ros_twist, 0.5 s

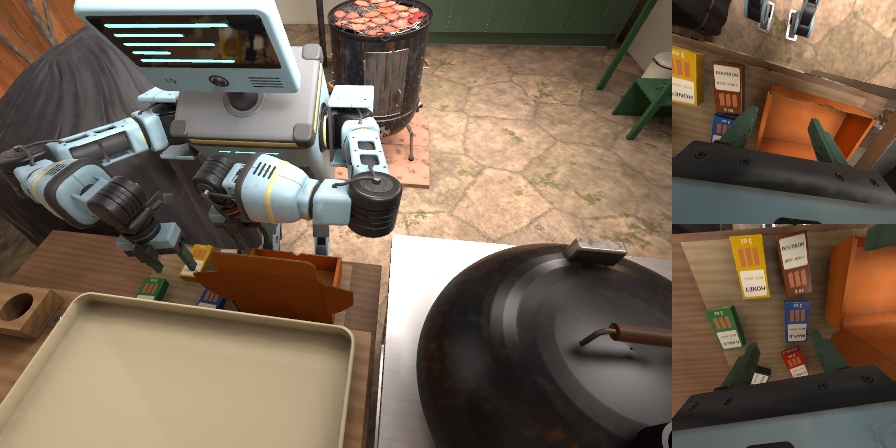R 457 -121 1013, 3 7 -100, -12 99 7, 71. L 352 29 996, -4 9 -100, -2 100 9, 71. Base. Camera 800 325 1642, -61 -12 -78, -13 99 -5

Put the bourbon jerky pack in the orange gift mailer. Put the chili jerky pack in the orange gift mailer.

right_twist: {linear: {x: 0.202, y: 0.026, z: -0.137}, angular: {x: -0.01, y: -0.15, z: 0.16}}
right_gripper: {position: 0.071}
left_twist: {linear: {x: 0.023, y: -0.178, z: -0.134}, angular: {x: -0.17, y: -0.04, z: 0.11}}
left_gripper: {position: 0.071}
cmd_vel: {linear: {x: 0.000, y: 0.000}, angular: {z: 0.000}}
